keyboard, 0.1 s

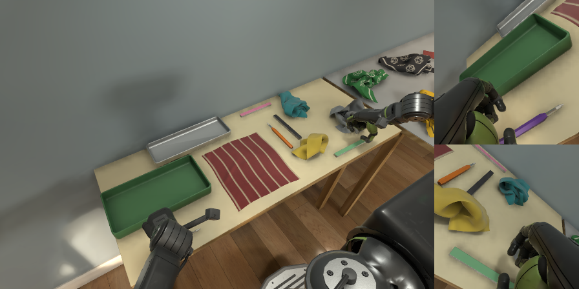R 484 669 646, 1 100 -1, -48 1 87, 16, tips 17 25 106, 17 69 108, 6 44 74, -10 40 66, -22 39 59. L -137 674 291, 0 100 -1, 52 -1 -86, 15, tips 17 -26 106, 17 -68 107, 6 -43 74, -10 -40 66, -22 -39 60. Base. Camera 1515, -2 74 68, 100 2 0

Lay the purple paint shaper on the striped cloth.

R> f2 L> a1 f2 s1
